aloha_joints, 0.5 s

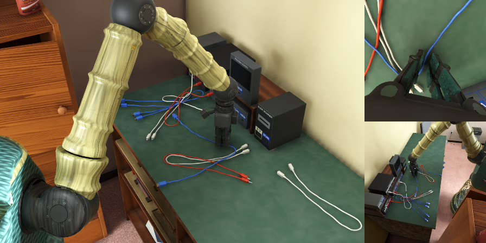R joints 146 14 -36 108 16 -37 50, 587 -606 847, 0 0 -100, 98 -18 0, 18. Torso joints 495. Base. Camera -583 -614 1862, 78 11 -62, 11 -99 -3
[2.547, 0.245, -0.626, 1.892, 0.278, -0.652, 0.880, 0.16, 0.495, 0.000, 0.000, 0.000]

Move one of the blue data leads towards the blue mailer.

[2.533, 0.255, -0.619, 1.893, 0.281, -0.634, 0.877, 0.16, 0.495, 0.000, 0.000, 0.000]
